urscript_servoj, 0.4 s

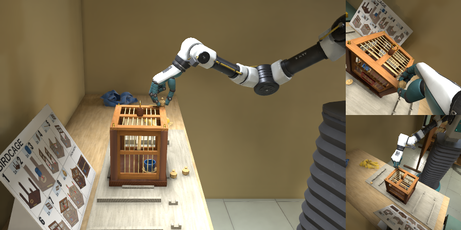R joints 24 44 90 36 -78 12, 521 -507 245, 0 0 -100, 97 -23 0, 16, tips 15 33 124, 24 65 125, 5 64 125, -10 43 56, -22 42 51. Torso joints 446. Base. Camera 981 560 621, -40 -85 -34, -91 41 5
servoj([0.4128, 0.7683, 1.5740, 0.6228, -1.3543, 0.2164])
rq_move(212)
set_thumb([0.015, 0.033, 0.124])
set_index([0.024, 0.065, 0.125])
set_middle([0.005, 0.064, 0.125])
set_ring([-0.010, 0.043, 0.056])
set_little([-0.022, 0.042, 0.051])
set_torso([0.446])
set_base([0.000, 0.000, 0.0000])

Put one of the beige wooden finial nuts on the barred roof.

servoj([0.5639, 0.4764, 1.4424, -0.0961, -1.6278, 0.8650])
rq_move(251)
set_thumb([0.017, 0.048, 0.119])
set_index([0.022, 0.055, 0.122])
set_middle([0.006, 0.055, 0.122])
set_ring([-0.011, 0.043, 0.056])
set_little([-0.022, 0.042, 0.050])
